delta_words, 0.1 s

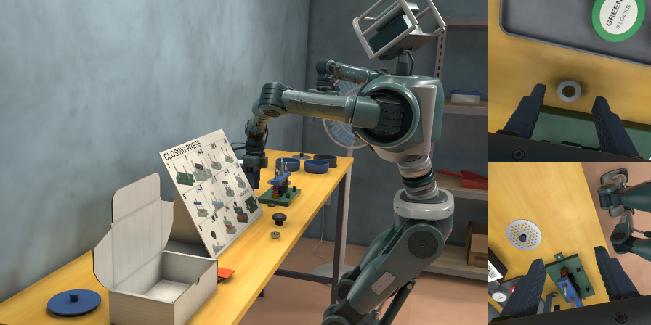R 300 297 2018, -6 99 -12, 88 0 -48, 54. L 48 505 1805, 0 100 1, 34 -1 94, 52. Base. Camera 544, 1 22 97, 100 -3 0

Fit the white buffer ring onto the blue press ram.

R right 0 L right 1 down 20 near 2 B500500500
